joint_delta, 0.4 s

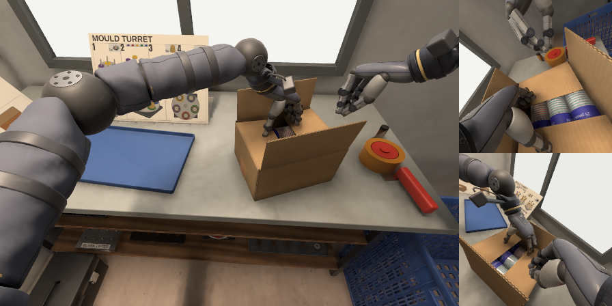R joints 63 49 -31 93 90 -85 5, 564 -233 1004, -11 32 -94, 82 56 9, 0, tips 14 42 123, 21 51 126, 4 50 125, -12 51 122, -28 53 109. L joints 95 7 -93 66 98 -54 4, 605 -110 917, -8 -3 -100, -56 83 2, 92, tips 15 7 124, 21 -99 125, 4 -100 125, -13 -100 121, -28 -100 104. Torso joints 579. Base. Head 4 46. Camera 130 5 1292, 70 4 -72, 6 -100 0

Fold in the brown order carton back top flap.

R570516471626438435651501t501502499i500497499m500500500r500500500l500501500 L491497507484514491486501t500501499i499499500m500499500r500500500l500499500 B500500500
